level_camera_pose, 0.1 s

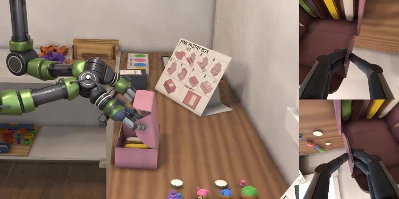R -7 665 1483, 80 57 19, -13 -14 98, 0, tips 0 -7 144, 12 7 146, -12 7 146. L 2 665 1690, 79 56 -25, 21 14 97, 0, tips 0 6 144, 12 -8 146, -12 -8 146. Base. Camera 1690, 1 36 93, 100 -3 0
R498666621580557519487486598000t500500500i500500500m500500500 L501666672579556475521514597000t500500500i500500500m500500500 B500500500

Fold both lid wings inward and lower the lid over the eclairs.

R495669621588543519484489598000t500517492i500484492m500484492 L497669672586543473524511596000t500483491i500516492m500515493
